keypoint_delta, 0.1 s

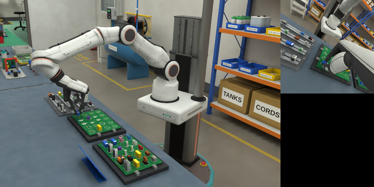R -282 547 1234, 2 100 2, 89 -2 46, 0, tips 23 53 176, 24 81 178, 9 64 89, -14 61 80, -31 59 72. Base. Camera 605, 1 35 94, 100 -3 0

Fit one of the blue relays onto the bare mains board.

R498502499500500500500500500t504522492i503477491m500500500r500500500l501500501 B500500500
